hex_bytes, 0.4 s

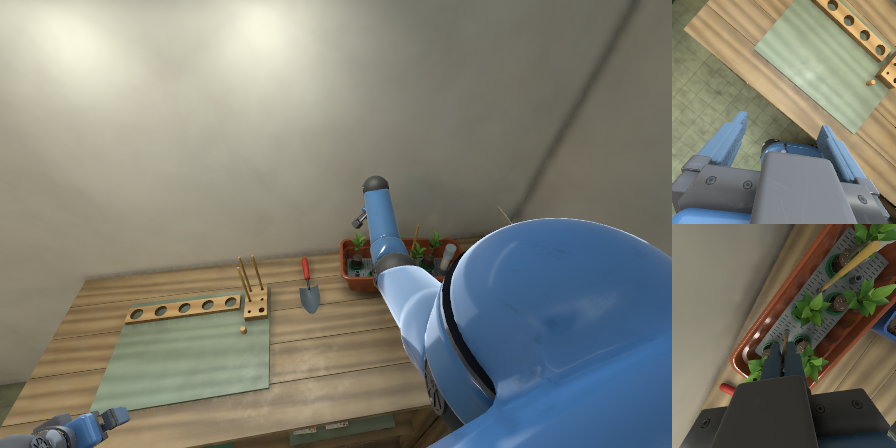R 154 721 736, 17 97 20, 75 0 -66, 8. L -446 644 122, -26 91 33, 78 0 62, 94. Base. Camera 956, 0 68 73, 100 0 0

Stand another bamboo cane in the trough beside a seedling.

7FD7FF80E800800800BF3800800800800800800000800800800
